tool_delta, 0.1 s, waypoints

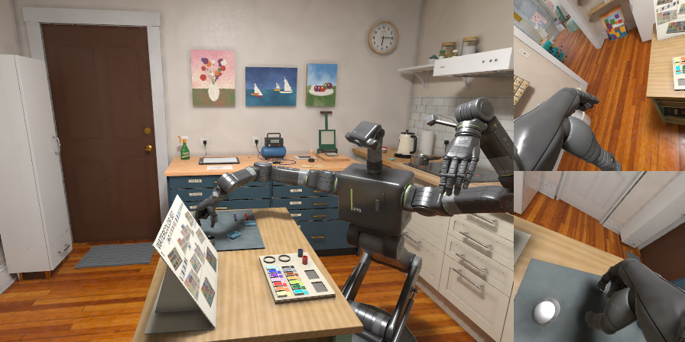R -226 556 1287, 1 100 0, -97 1 25, 28, tips 15 17 124, 15 77 125, 6 44 74, -10 40 66, -22 40 59. L 533 234 817, 0 100 0, 67 0 74, 96, tips 15 12 123, 21 -106 124, 4 -106 125, -13 -107 122, -28 -104 102. Base. Camera 632, 0 23 97, 100 0 0

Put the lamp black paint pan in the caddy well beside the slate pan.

R469562519499500505499t500500500i500500500m500500499r500500500l501500498 L499500501500500500500 B500500500
